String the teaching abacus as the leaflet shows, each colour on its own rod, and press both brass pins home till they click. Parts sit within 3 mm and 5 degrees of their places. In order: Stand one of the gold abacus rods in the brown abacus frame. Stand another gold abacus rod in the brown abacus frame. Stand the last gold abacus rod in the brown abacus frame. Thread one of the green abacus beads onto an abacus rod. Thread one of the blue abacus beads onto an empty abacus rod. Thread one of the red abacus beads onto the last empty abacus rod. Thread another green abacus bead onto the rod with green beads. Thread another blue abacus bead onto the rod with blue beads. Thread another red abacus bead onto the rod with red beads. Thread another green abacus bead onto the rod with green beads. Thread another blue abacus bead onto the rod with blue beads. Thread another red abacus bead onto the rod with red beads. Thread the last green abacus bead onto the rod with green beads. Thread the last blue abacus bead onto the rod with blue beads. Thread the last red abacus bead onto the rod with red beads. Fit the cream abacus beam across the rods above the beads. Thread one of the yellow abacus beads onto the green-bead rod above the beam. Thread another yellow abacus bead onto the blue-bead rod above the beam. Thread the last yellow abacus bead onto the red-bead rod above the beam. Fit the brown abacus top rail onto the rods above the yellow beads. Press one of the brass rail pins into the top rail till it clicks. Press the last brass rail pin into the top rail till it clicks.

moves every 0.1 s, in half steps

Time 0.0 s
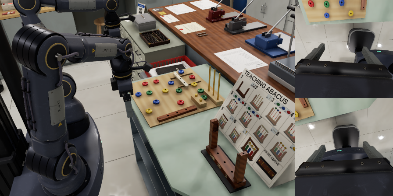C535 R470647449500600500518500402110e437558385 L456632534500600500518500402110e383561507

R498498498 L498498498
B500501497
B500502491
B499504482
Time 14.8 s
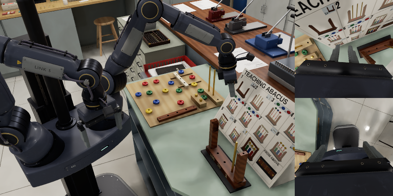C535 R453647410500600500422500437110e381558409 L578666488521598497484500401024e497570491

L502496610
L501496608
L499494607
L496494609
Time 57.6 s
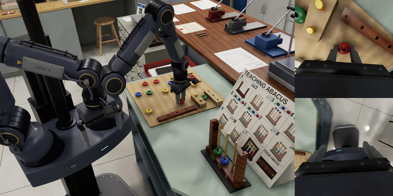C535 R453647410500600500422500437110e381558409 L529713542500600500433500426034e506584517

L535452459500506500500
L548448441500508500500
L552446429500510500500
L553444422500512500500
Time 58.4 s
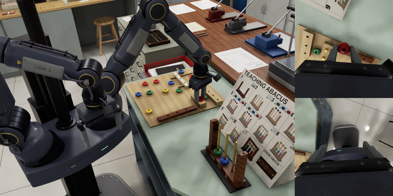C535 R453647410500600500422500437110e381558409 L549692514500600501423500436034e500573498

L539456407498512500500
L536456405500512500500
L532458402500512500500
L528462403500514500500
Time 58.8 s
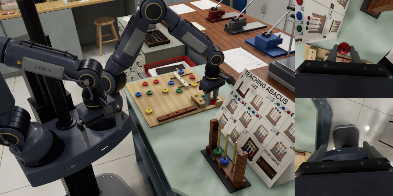C535 R453647410500600500422500437110e381558409 L558682491500600501417500444034e499572492

L526462401498514500500
L520464402498512500500
L516466399500512498500
L515468393500512498500
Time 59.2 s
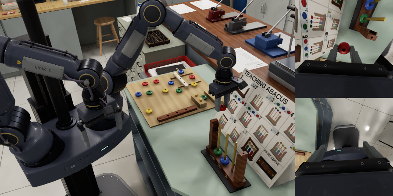C535 R453647410500600500422500437110e381558409 L564674469500600501412500453034e500572485

L511472392500512500500
L507474396498512500500
L501476395498512500500
L497480392500512500500
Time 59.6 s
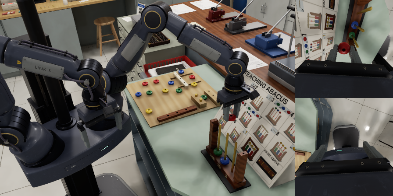C535 R453647410500600500422500437110e381558409 L566668445500600500408500461034e503575476

L493486393500510500500
L488492399498510500500
L484500410498508500500
L487510441500506498500
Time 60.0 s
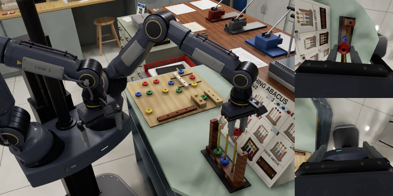C535 R453647410500600500422500437110e381558409 L565667423500600500405500468034e504580465

L491514470
L494510489
hold
hold
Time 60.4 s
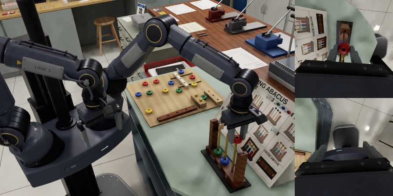C535 R453647410500600500422500437110e381558409 L564669419500600500405500469034e505581462

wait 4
L499498504
hold
L498498502
hold
hold
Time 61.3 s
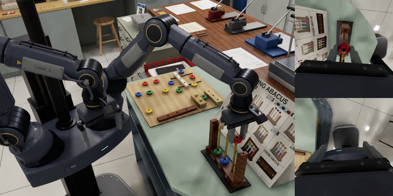C535 R453647410500600500422500437110e381558409 L564670419500600500405500469034e505581462

L498510500
L498522502
L498536502
L498546502
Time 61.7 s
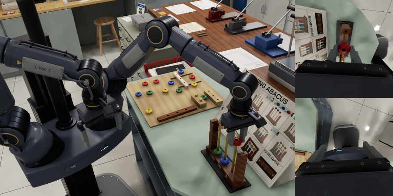C535 R453647410500600500422500437110e381558409 L564674420500600500405500469034e506583461

L498564500e515524480
L496576499e518530477
L498568502e517530483
L498548502500500500517e514524488
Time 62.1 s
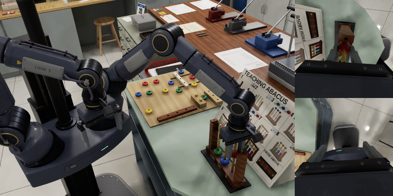C535 R453648410500600500422500437110e381558409 L564688419500600501405500469034e510588458

L496524501e507514493
Le502504498
hold
hold
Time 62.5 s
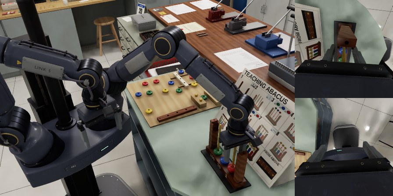C535 R453647410500600500422500437110e381558409 L564693420500600501405500469051e510590457

hold
hold
hold
L498476500
L498452500
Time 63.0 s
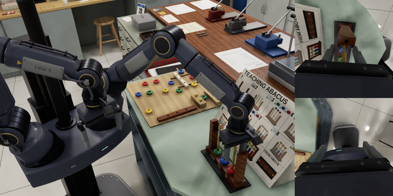C535 R453647410500600500422500437110e381558409 L564689419500600501405500469051e510589457

L500422500498498500500
L499406504500496500500
L500396514500492500500
L500398526500490500500
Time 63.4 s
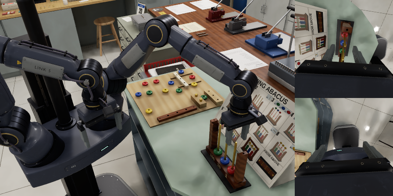C535 R453647410500600500422500437110e381558409 L564669422500600500406500465051e505582462

L502416551500488500500
L504438574500486500500
L501466591500486500500
L496488601500486500500
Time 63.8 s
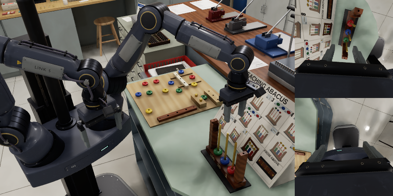C535 R453647410500600500422500437110e381558409 L565658438500600500410500456051e500574473

L491506606502484500500
L489518606502484500500
L485526603500484500500
L482530600500484500500
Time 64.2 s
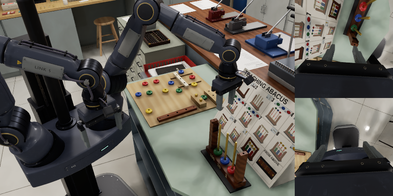C535 R453647410500600500422500437110e381558409 L563662458500600500416500446051e496570484

L478532600500484500500
L474534595500482500500
L470536596500482500500
L469536592500484500500
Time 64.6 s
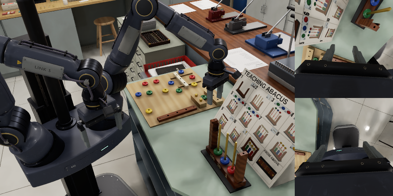C535 R453647410500600500422500437110e381558409 L557670480500600500423500436051e493568491

L466536596502482500500
L462536595502482500500
L461536591500482500500
L457538590500482500500
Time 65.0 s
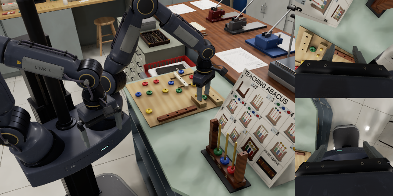C535 R453647410500600500422500437110e381558409 L549680503500600500434499425051e492568497

L453536588500482500500
L449534589500482500500
L447532589502482498500
L445532586502482498500
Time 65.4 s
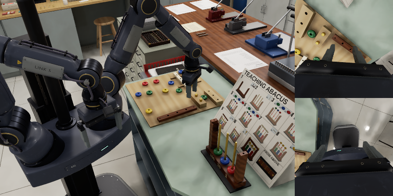C535 R453647410500600500422500437110e381558409 L538688522500600500445500417051e492568501

L442530584500482500500
L440530581500484500500
L434530582500484500500
L430526580500484500500
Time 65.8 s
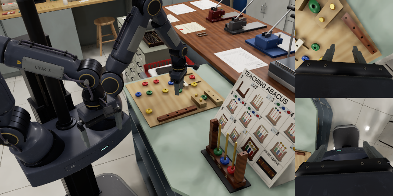C535 R453647410500600500422500437110e381558409 L526694538500600500455500411051e494571507

L431522576502484500500
L427522573502484500500
L423522575500484500500
L419520572500486500500e507522542
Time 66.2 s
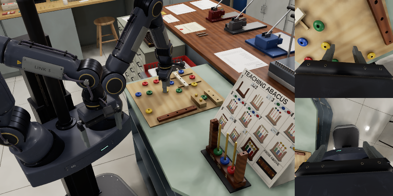C535 R453647410500600500422500437110e381558409 L511699554500600500466500406051e495575515

L416516569500486500500
L419514562500486500500
L422514556502488500500
L428512545502490500500
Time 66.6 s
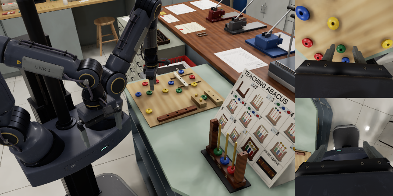C535 R453647410500600500422500437110e381558409 L491704569500600500477500403051e495579525

L451514528500494500500
L473516514500496500500
hold
L496502499
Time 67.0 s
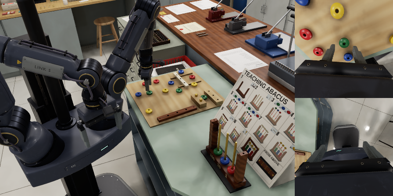C535 R453647410500600500422500437110e381558409 L486706572500600500479500402051e494582530

hold
L498498500
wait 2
L500498498
hold
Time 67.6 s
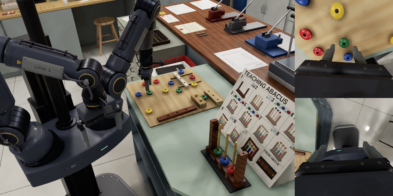C535 R453647410500600500422500437110e381558409 L486706572500600500479500402051e494582530

hold
hold
L500520498
L500540498
L498544500
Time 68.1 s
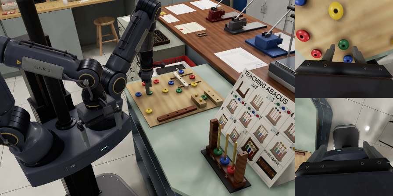C535 R453647410500600500422500437110e381558409 L486711572500600500479500402051e495585533

L498536500500500500460
L498522498500500500460
L498508500500500500460
hold
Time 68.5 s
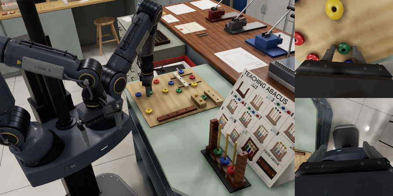C535 R453647410500600500422500437110e381558409 L486716572500600500479500402051e496589536

hold
hold
hold
hold
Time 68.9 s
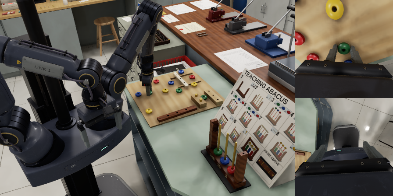C535 R453647410500600500422500437110e381558409 L486716572500600500479500402034e496589536

L500500498500500500462
hold
hold
L500486498
L503472494500502498500
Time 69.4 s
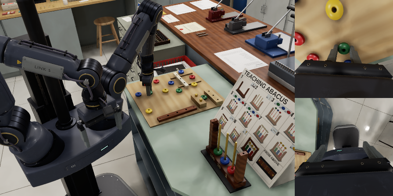C535 R453647411500600500422500437110e381558409 L487715572500600500479500402033e496588535

L519468483500506498500
L540472468500508500500
L559472451500512502500
L567470436500516500500
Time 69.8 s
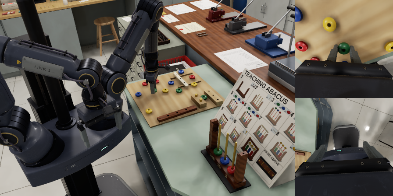C535 R453647410500600500422500437110e381558409 L495709565500600500473500404033e497582527

L570470430500518500500
L569470426500518500500
L569468424500520500500
L565468423500520500500
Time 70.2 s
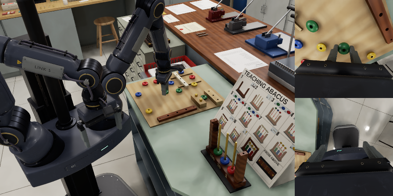C535 R453647410500600500422500437110e381558409 L511702549500600500460500409033e497575514

L562468421498520500500
L558468418498522500500
L556466416500522498500
L554464416500522498500
